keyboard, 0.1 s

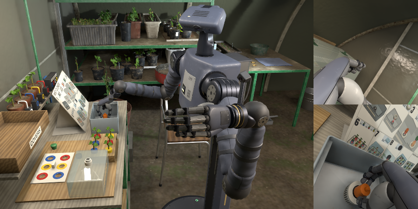R -315 757 1421, 1 100 1, -98 1 22, 29, tips 15 24 124, 24 68 125, 7 69 126, -10 42 56, -22 42 51. L 47 299 575, -96 13 23, 27 36 89, 96, tips 15 12 123, 21 -106 124, 4 -106 125, -13 -107 122, -28 -104 102. Base. Camera 828, 0 43 90, 100 0 0

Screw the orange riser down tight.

R> q12 z2 ring 0 0 1 little 0 0 2
